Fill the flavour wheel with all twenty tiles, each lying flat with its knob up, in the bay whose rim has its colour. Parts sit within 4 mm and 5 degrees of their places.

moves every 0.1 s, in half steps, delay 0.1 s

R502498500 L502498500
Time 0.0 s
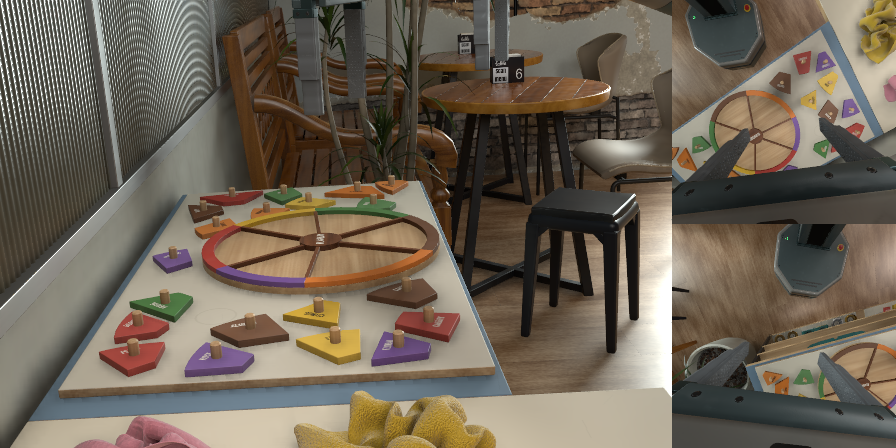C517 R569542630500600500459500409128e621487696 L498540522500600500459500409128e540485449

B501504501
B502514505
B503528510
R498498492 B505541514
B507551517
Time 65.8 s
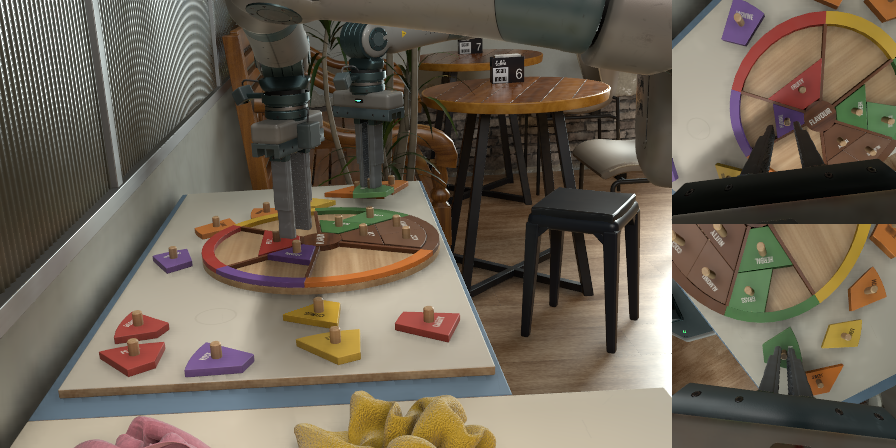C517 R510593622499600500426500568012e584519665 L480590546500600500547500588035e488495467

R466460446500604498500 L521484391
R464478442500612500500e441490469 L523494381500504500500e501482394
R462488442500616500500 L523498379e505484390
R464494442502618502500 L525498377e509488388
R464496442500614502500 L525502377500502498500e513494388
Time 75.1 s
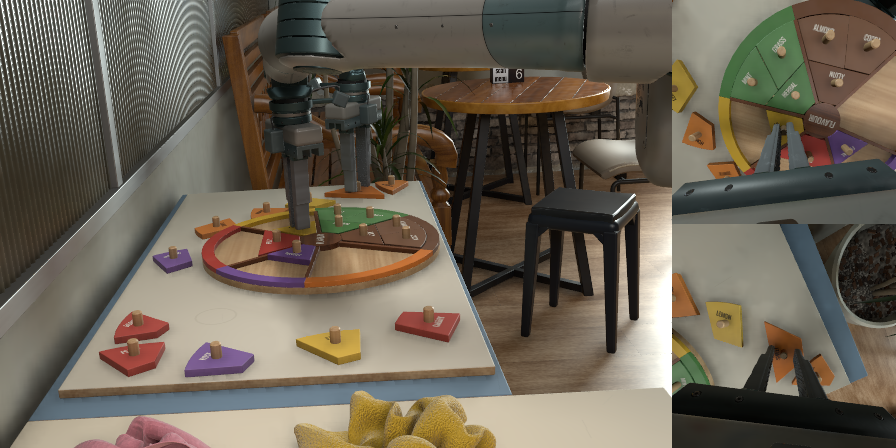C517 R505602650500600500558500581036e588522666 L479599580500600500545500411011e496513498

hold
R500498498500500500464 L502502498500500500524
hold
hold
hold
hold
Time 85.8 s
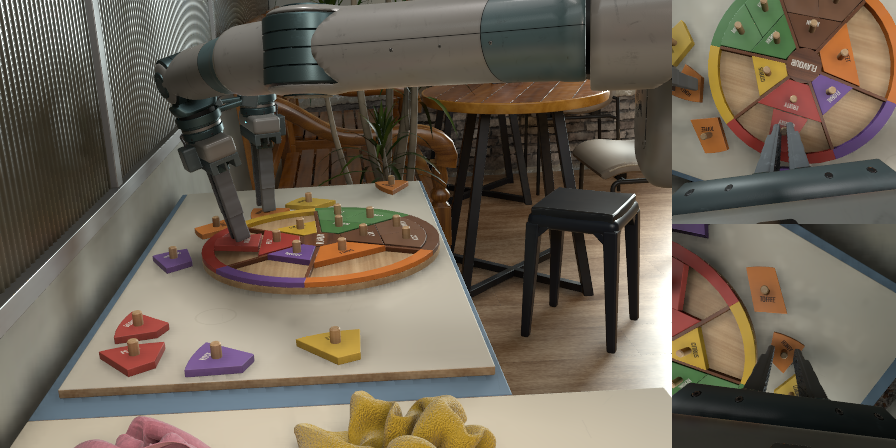C517 R461601619500600500468500595035e545524636 L456598565521597510544500410012e492519490

R502504498
hold
hold
hold
R502498496500500500465 L502500496500500500524
hold
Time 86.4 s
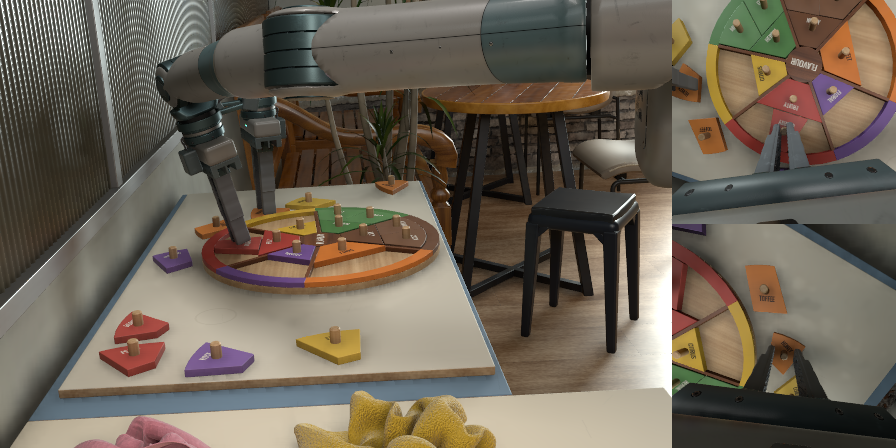C517 R461602619500600500468500595035e545525636 L456599565521597510544500410012e492519490

hold
L504498498
R502496498
L504494498
R502490498500498500500 L502488496
R504466494500496500500 L502466492
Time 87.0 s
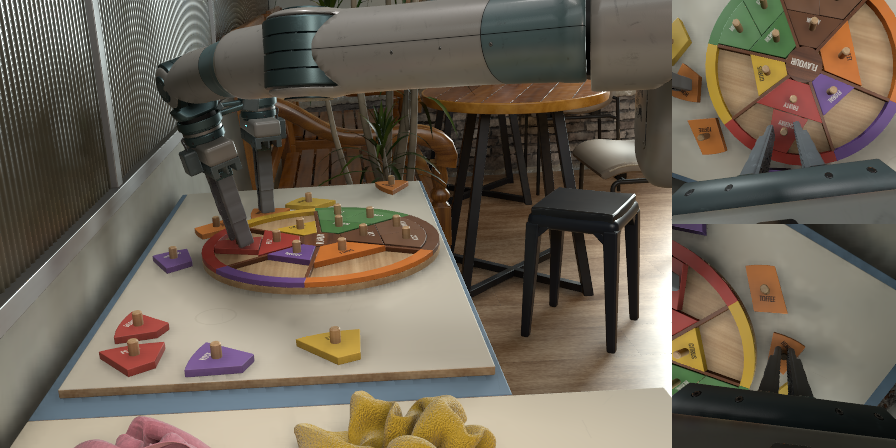C517 R461602619500600500468500595011e545525636 L456599565521597510544500410036e492520490

R509442488500490500500 L503444484
R521426469500472500500 L504434462500500502500
R538422448500452500500 L505440434498500504500
R555434422500428500500 L504460400496502506500
R568450405500408500500 L506478374496502508500e472462373
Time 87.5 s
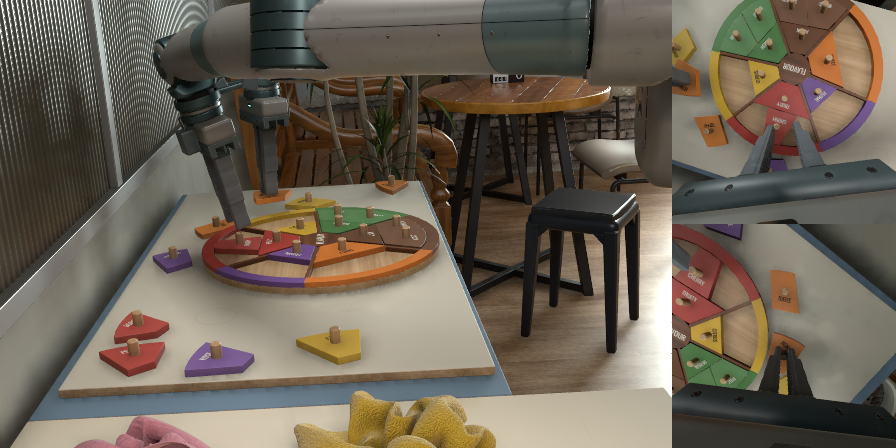C517 R465591615499600500453500588011e547520638 L456589559520598509544500410036e490513483

R577470391500396498500 L506490360496502508500
R583486386500390498500e508490508 L506494354496502508500
R585494384500388498500 L508498352496502508500
R585498384500386498500 L506496352496502508500
R583498384500386498500 L508498352496500508500
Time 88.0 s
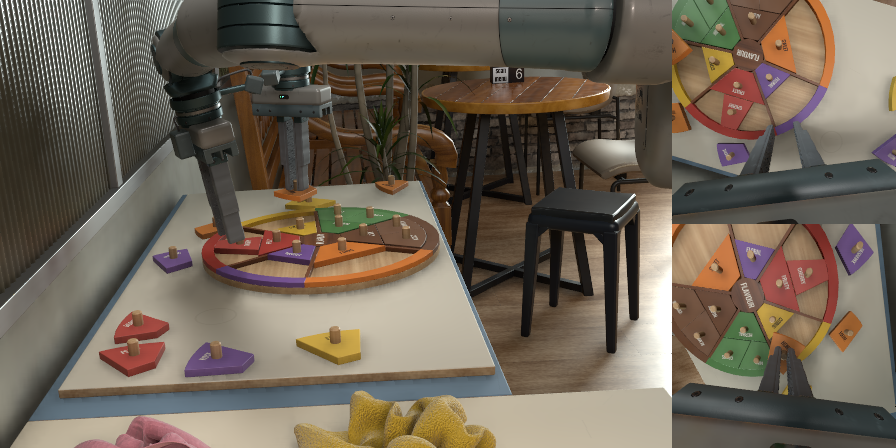C517 R479586594499600500407499537011e550516642 L457588532513599506542500409036e485506455

R583498384498386498500 L506498352496502508500
R583498384498386498500 L508498354496502510500
R585500384498386498500 L508498354496502508500e525486377
R585500386500388498500 L508498354494502510500
R583500386500388498500 L506498354494502508500
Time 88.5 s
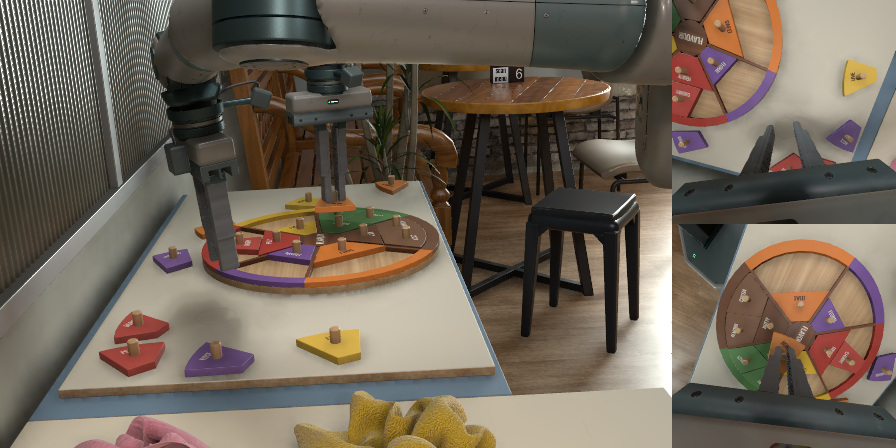C517 R495586571499600500408499461011e548516639 L458588503507600504541500409036e488503427

R583498386500394498500 L508506354494502508500
R581500387500404498500e454496444 L506514356496500508500
R574506399500422498500e458504446 L508522370496500506500
R564516415500442498500e462510448 L507528392498500504500
R547526440498462498500e474522461 L505532424
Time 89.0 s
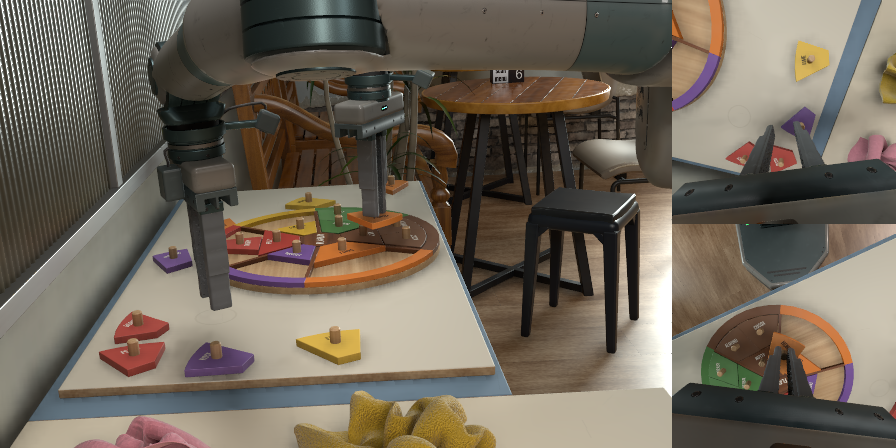C517 R511587549500600501452500412011e540516630 L459590475501600501541500409036e497503403

R530530463e485524477 L504532452498500502500
R517522483498490500500 L503522476
hold
hold
hold
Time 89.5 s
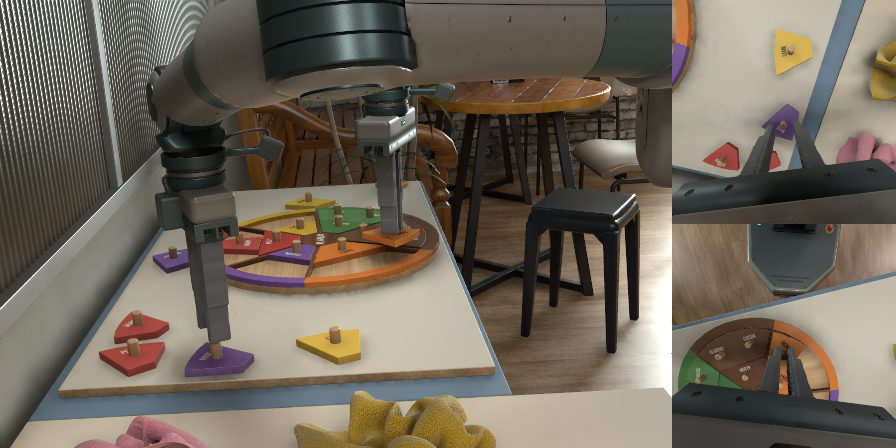C517 R516591543501600500464500407011e537519625 L460595467500600500541500409036e501506396

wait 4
R502500504 L502498504
R502500506 L502498506
hold
hold
hold
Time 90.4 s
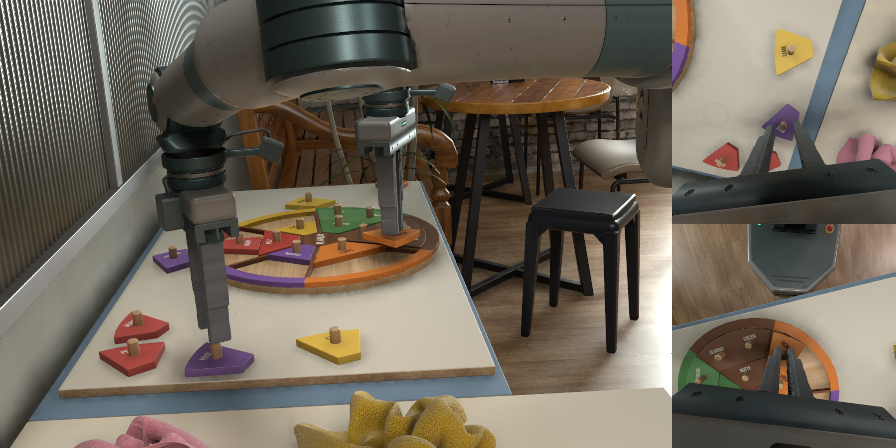C517 R516592543501600500464500407011e537519625 L460595467500600500541500409036e501506396

hold
R500512498 L502508500
R500524498500502502500 L502518500
R500532498 L502526500
R500530500 L502526502
R502526500 L502522502
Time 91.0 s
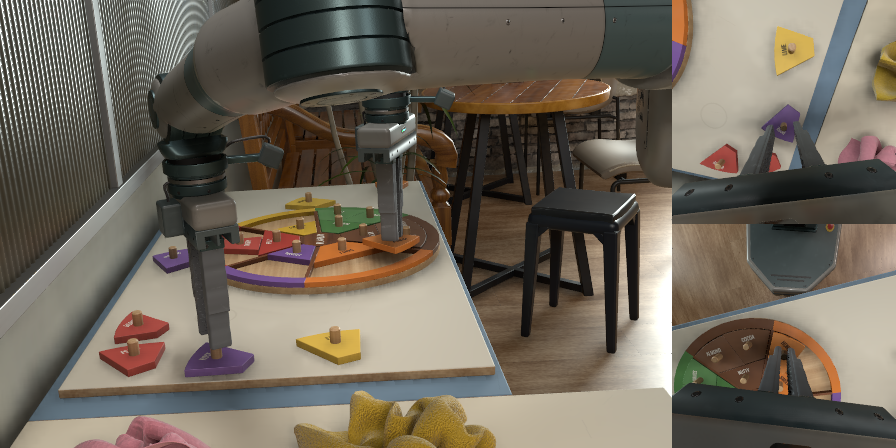C517 R515595543500600500463500407011e537521625 L460598467500600500541500409036e500507396

R504520502 L504518502
R504514502 L504512500
R506510502 L502508500
hold
hold
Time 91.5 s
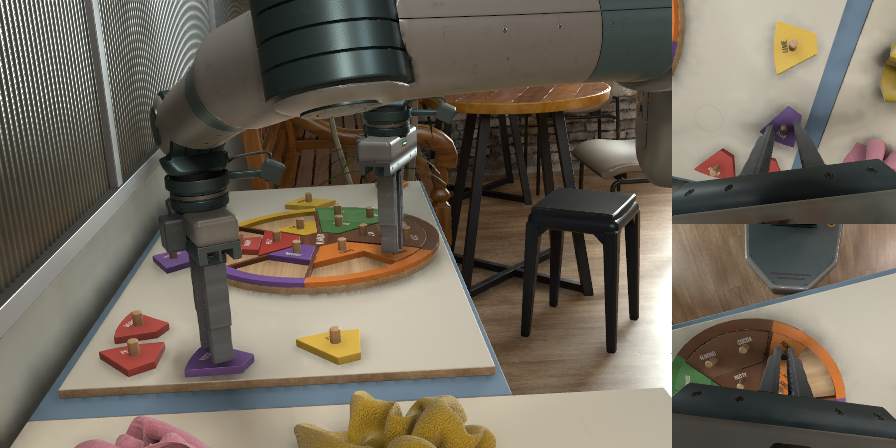C517 R515599543499600500463500407011e537524625 L460602468500600500541500409036e500509397

hold
hold
R506500500500500498524 L502498502500502502464
hold
R504500500
L504498500500500500500
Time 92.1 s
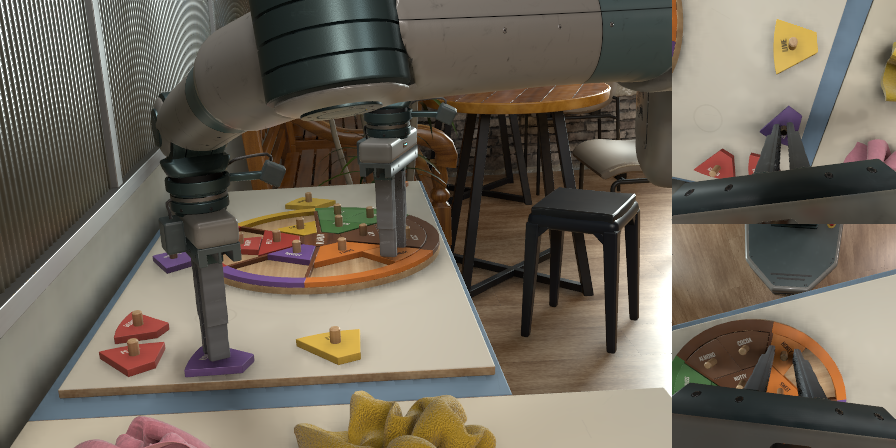C517 R516599543500600500463500407035e537524625 L460602468500600500540500408012e500509397

R500498502 L504496500
R500494502500500502500
R498478504500502502500 L504480502500498500500
R494454506500506502500 L504454506500496500500e500474504
R477438519500518500500 L507432522500486500500
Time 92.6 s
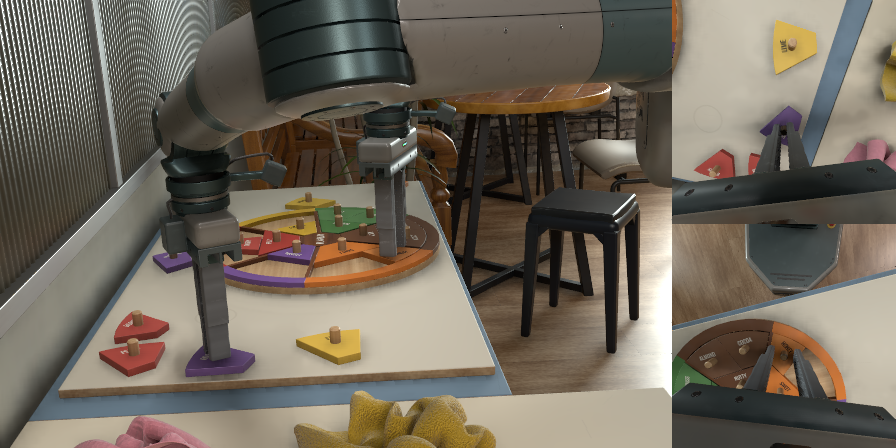C517 R515599543500600500463500407035e537524625 L460602467500600500540500408012e500509397

R454434538498536498500 L514422543500472500500
R423448563494560494500 L521428571500452500500
R394466585492582492500 L528444597500436500500
R373484601490598492500 L533462614500422500500
R363494608488608491500e521504525 L535478624500416500500e460480598
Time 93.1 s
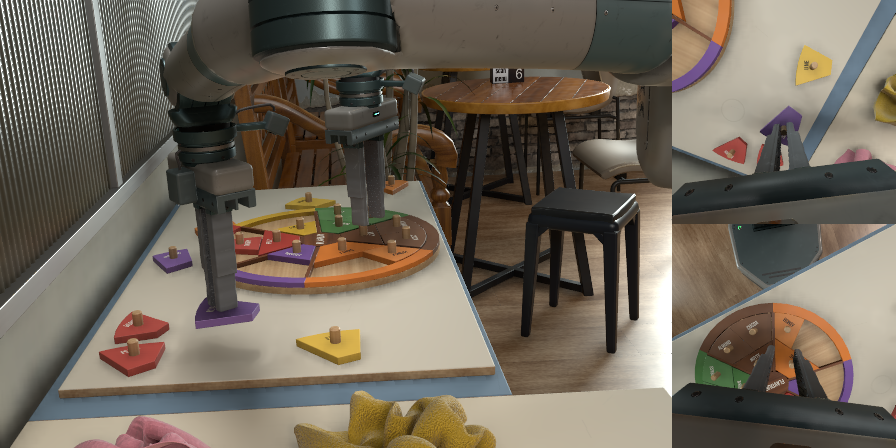C517 R505588551502600498439500421035e540518629 L462589476500600500559500419012e498502402

R359496612488612493500 L537490626500414500500e461480604
R357498614488612495500 L536496628502412500500
R355498614488612499500 L536498628502412500500
R355498614486612501500 L536498628502412500500
R355500614488608503500 L537498626502416500500
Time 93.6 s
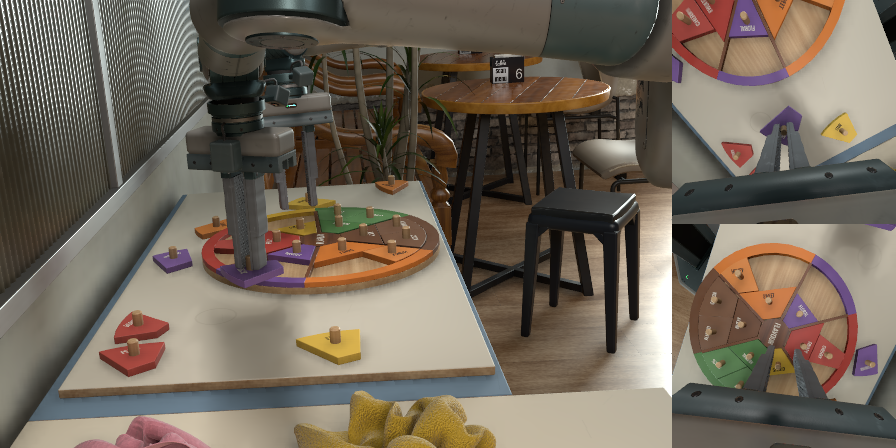C517 R477588572503599487401501483035e542519633 L468587501500600500594500465012e491498422

R355506614488602505500 L539498626502420502500e481494623
R365514608492588506500 L535502618502432502500e487492616
R380524593494570508500 L531510605502446502500e491498606
R407530574498548506500 L524518581502462500500e494510584
R438534547500528506500 L518526553500476500500e495520558
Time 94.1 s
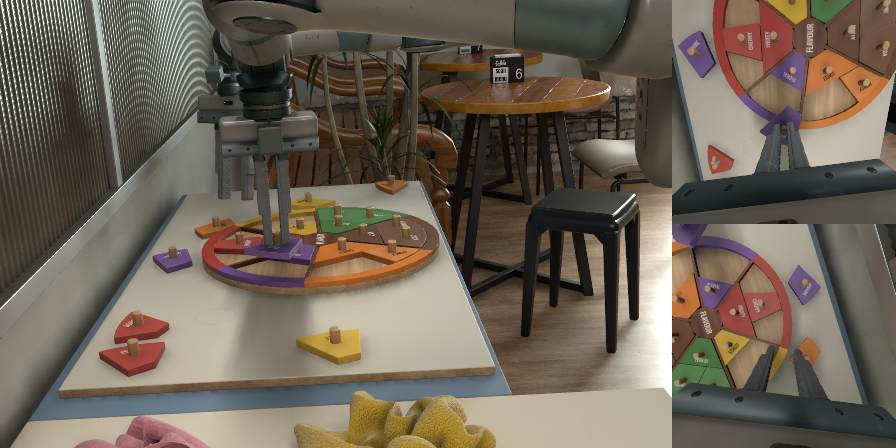C517 R449589594491598481412502547035e538521627 L475587525499600500599501516012e487496444

R465528526502514504500 L511524530
hold
hold
R500502500 L502502500502500500500
hold
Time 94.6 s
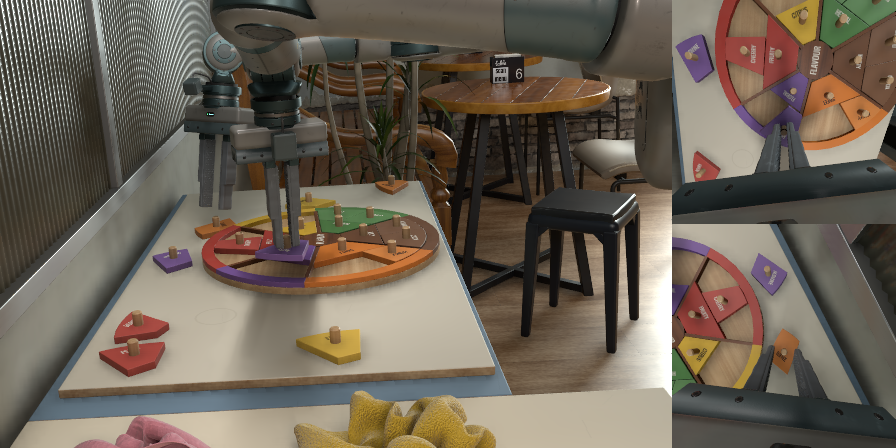C517 R441594600487597481419500558035e535524621 L477591532500600500596501526012e486498452

hold
R502498498
hold
hold
R502496496 L502498496
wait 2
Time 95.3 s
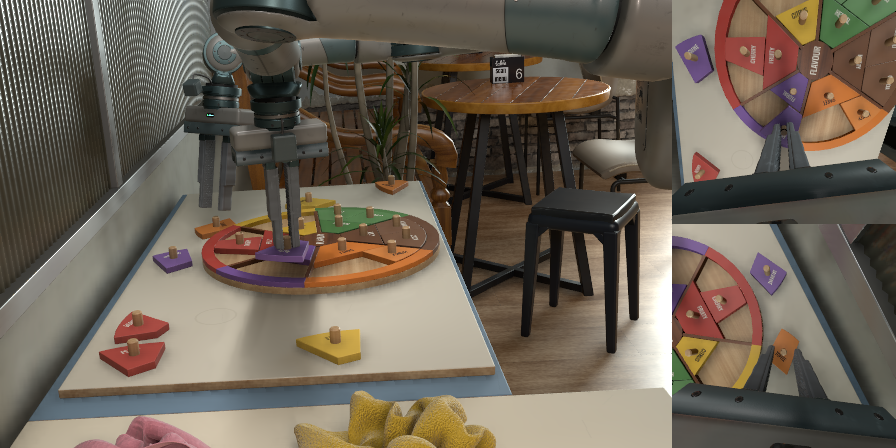C517 R440595600487597482419500558035e535524621 L477592532500600500597500526012e486499451

hold
R504496498
hold
hold
R502510500 L500510500
R502522500498502500500 L498524500
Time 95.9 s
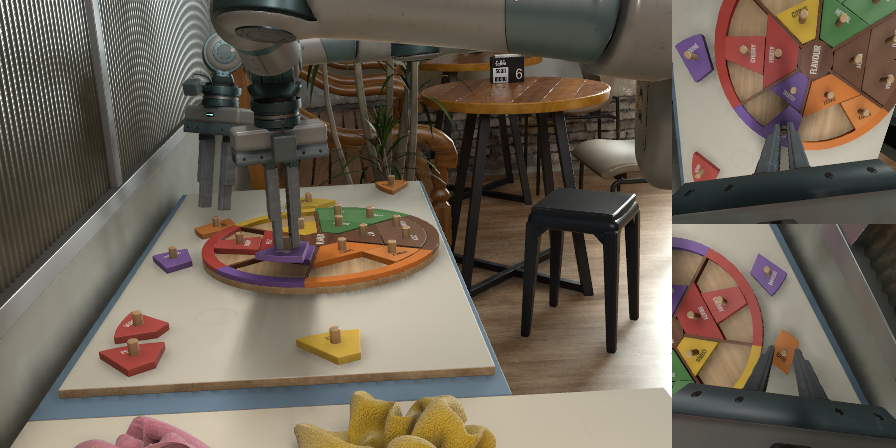C517 R440594600487597482418500558035e535524621 L477592532500600500597500526012e486499451

R502530498 L498532500
R502528498 L500532500
R502522498 L502524498
R504516498 L504520498
R504512498 L502514496
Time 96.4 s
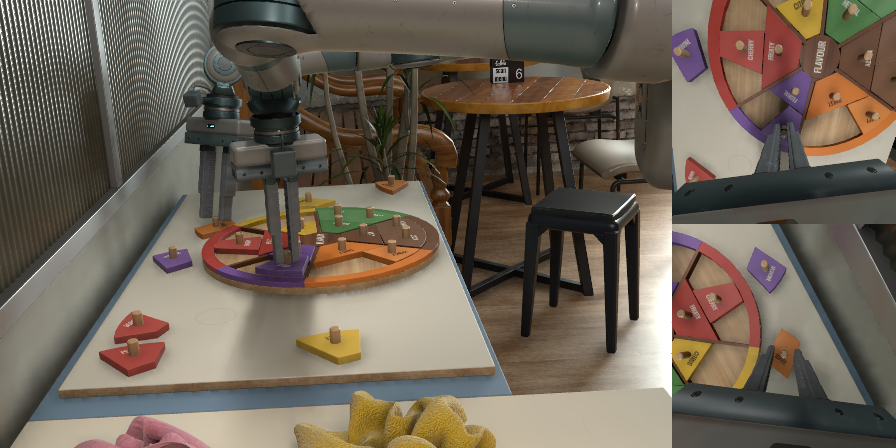C517 R440599600487597481419500559035e534527620 L476597532500600500597500526012e486502451

R504508498 L502510496
hold
R502502498
L502500498
hold
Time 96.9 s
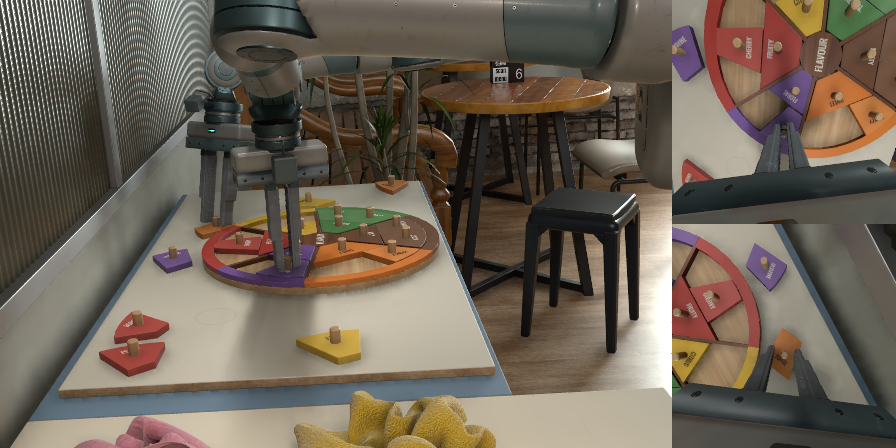C517 R440601600487597481419500559035e534528620 L477599532500600500597500526012e486503451

hold
R502496498500500500465 L502500498500498500524
hold
hold
L502498500500500500500
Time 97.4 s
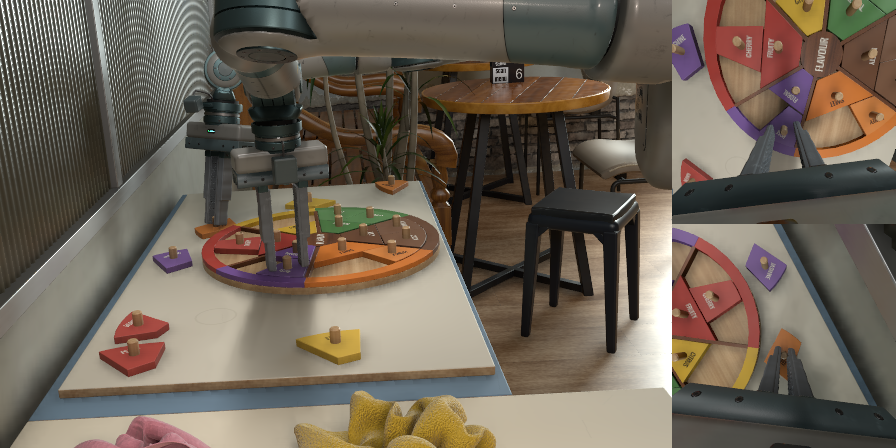C517 R440601600487597481419501559012e534528620 L477599532500600500596500527036e486504451

L502496500
R504496500 L502494500
R504490498 L500488500
R508468496502496500500 L502466496500502502500
R515444489502490500500 L504444490
R533426467500474500500 L511434472502504502500
R556422444500456500500 L516440451504504500500
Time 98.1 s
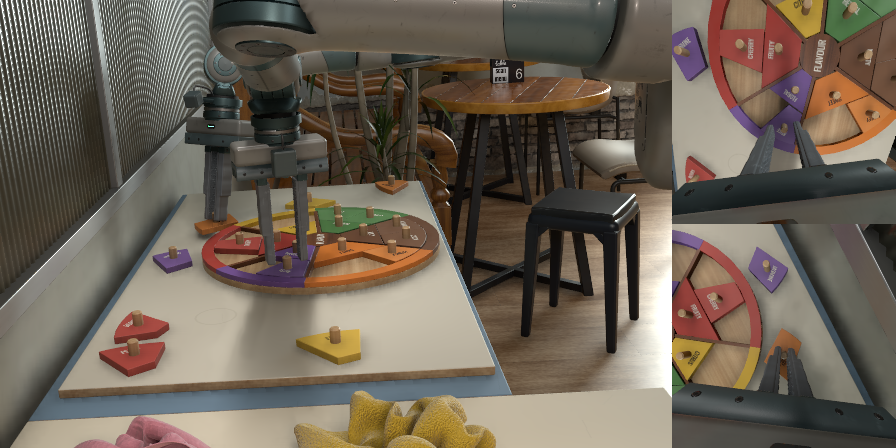C517 R441598600487597481418500557012e535526621 L477595532499600500597501526036e486501451

R584436416500432500500 L523458423504506500500
R607454395500414500500 L530478403506508500500e513486394
R619474381498402498500 L533490391506510500500e517494385
R626486375498398498500 L535496387506510500500e523498377
R630494374498396496500 L537498386506510500500e529504375
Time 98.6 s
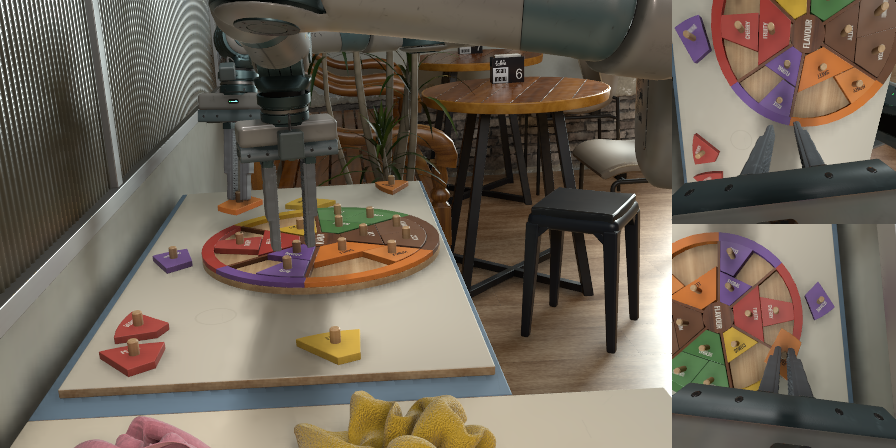C517 R456587584495598479401499517012e539521629 L481588517498600503598501522036e488496433

R630498374500396498500 L537500386506510500500e536510373
R630498374500394498500 L537498386506510500500e544510372
R630500374500396498500 L535500385506510500500e552510370
R630500374498400496500 L537504386506510500500
R625500377498410496500e468504451 L535510389506508500500
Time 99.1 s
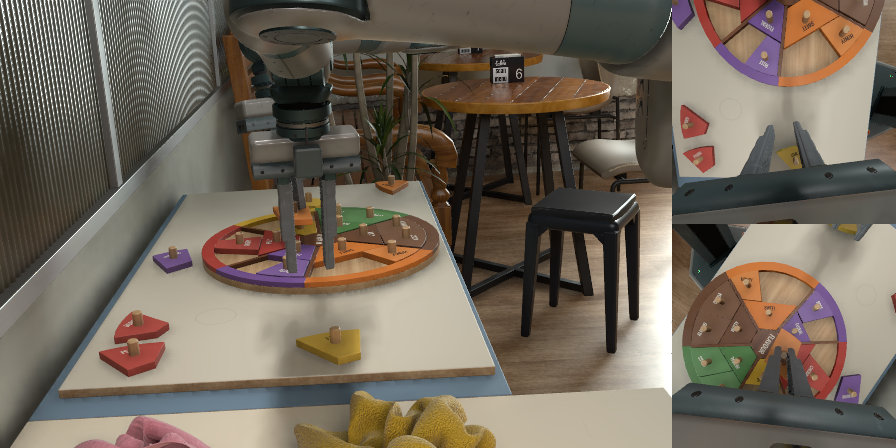C517 R481586560510598481414499449012e539522627 L487588495498600508599501515036e496497408

R613506389498426498500 L532520401504506500500
R596514406500444498500 L528528417502504500500
R571522433500464498500 L521532441
R546526458498480498500 L516532463500502500500
R525520479 L509524480
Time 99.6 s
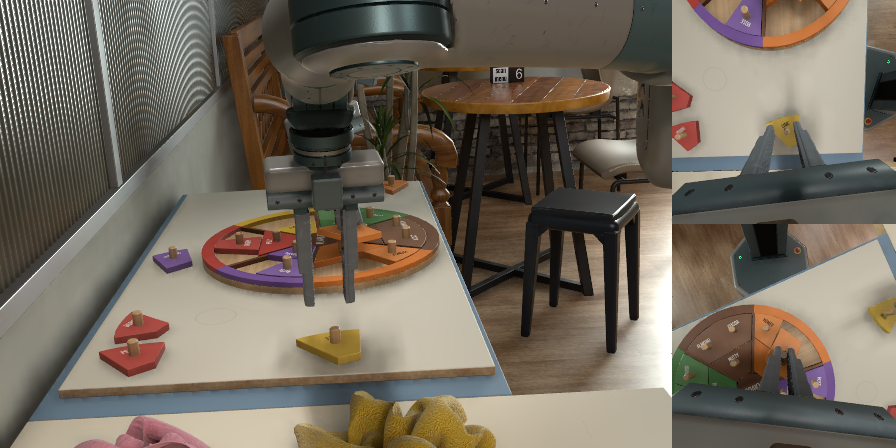C517 R501588539519598489448501415012e533523619 L493592476498599512599501511036e507502387

R512512493498496500500
hold
hold
hold
hold
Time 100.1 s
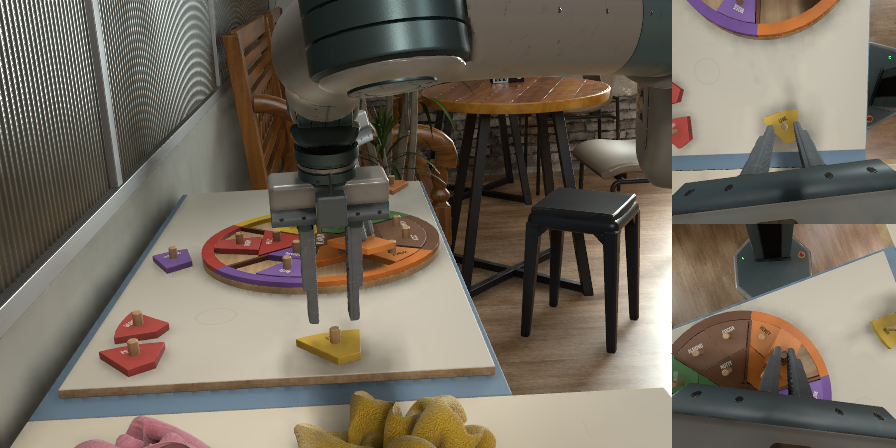C517 R504591536520597489451500413012e533525617 L494595473498599512599501510036e509504385

R502498500
R502498502 L502498504
R502500502
hold
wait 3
R502510500 L504508502500500498500
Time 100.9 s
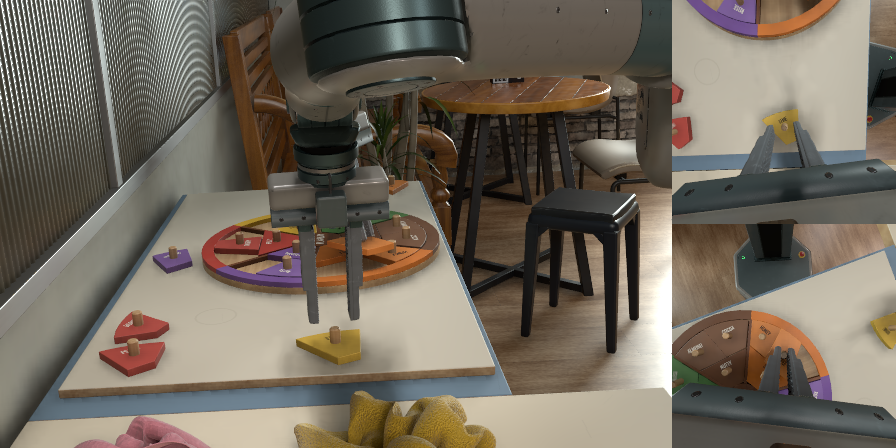C517 R504591536520597489451500413012e533526617 L494595474498599512599501510036e508504385

R502522500 L504518502
R502530500 L504526502
R502530500 L502526502
R502526502 L502522500
R504520502 L502518500
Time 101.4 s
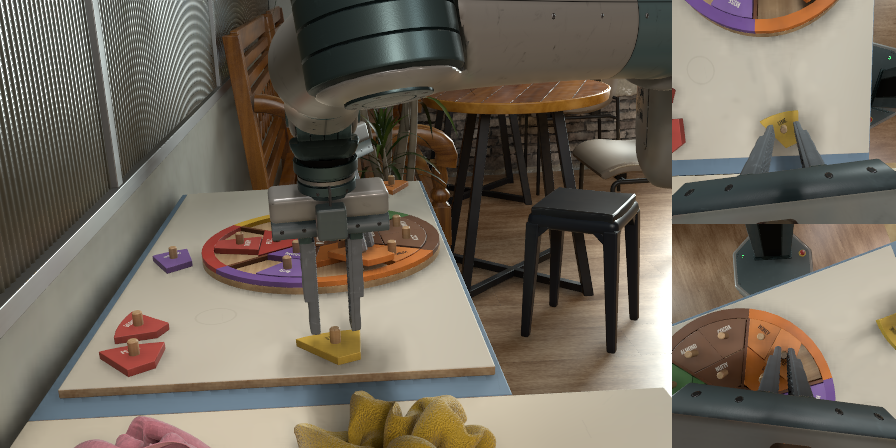C517 R504596536520597489451500413012e533528617 L494599474499599512599499510036e508506386

R504514504 L502514500
R504508502 L502508502
R502504502 L502504502
hold
R502500502
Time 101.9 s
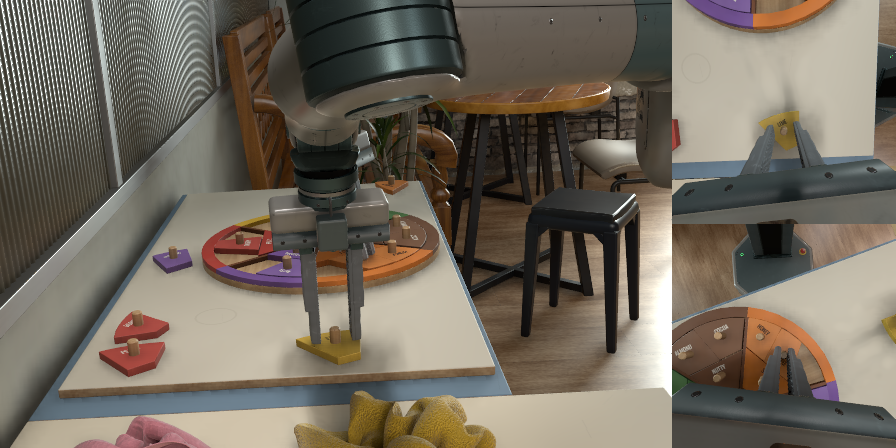C517 R504599536520597489451500413012e533530617 L494601474499599512599500510036e507507386

hold
hold
R502500502500500500524 L502498502500500500464
hold
hold
hold
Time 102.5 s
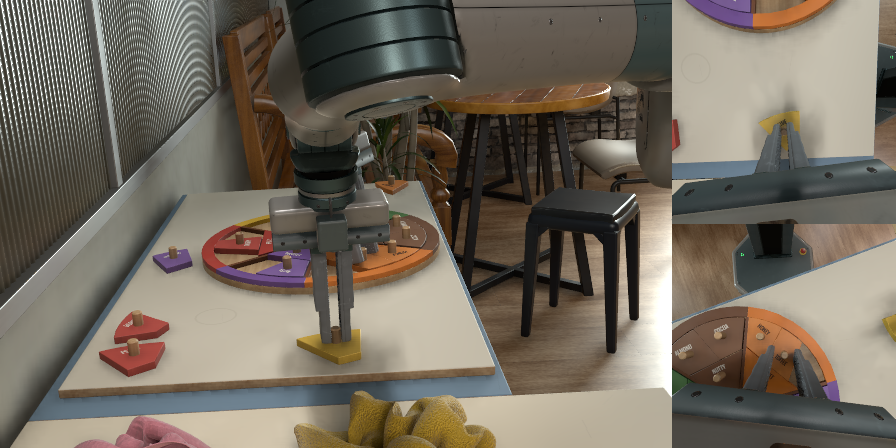C517 R504599537520597489451500413036e533530617 L494602474499599512599499510012e507508386

R502496500 L502496500
R502494500 L502494500
R502478504 L502480502
R504454508500502500500 L502456508e498474508
R507438526500510502500 L499434528
R512436555502518504500 L495422558
R516452591504530504500 L490430592
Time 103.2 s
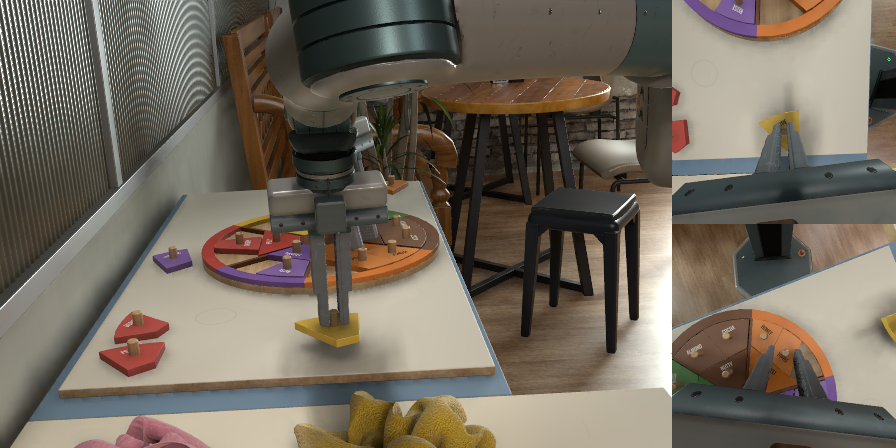C517 R504592538519597489449500414036e534527619 L494595476499599512599500510011e507504387

R521470625504542506500 L486446628500498500500e435460619
R522486647506550506500 L481464649500496500500e427470647
R525494659506554506500 L481480663e431476659
R527498661506554506500 L483490667500496502500
R529498661508556504500e614488603 L483496667502496502500
